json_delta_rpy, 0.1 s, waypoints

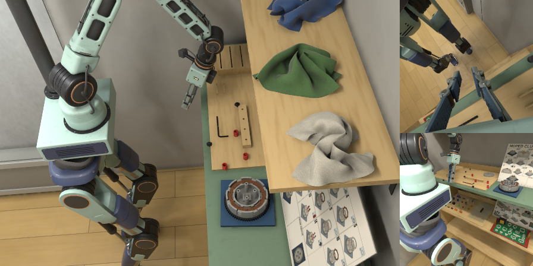R 347 119 916, -38 2 -93, 39 91 -14, 27. Base. Camera 412 -1011 2109, -2 63 -77, 99 -8 -9

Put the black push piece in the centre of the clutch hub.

{"arm": {"position": {"x": 55.8, "y": 91.4, "z": 1.1}, "rotation": {"roll": 13.7, "pitch": 13.4, "yaw": -17.5}}}
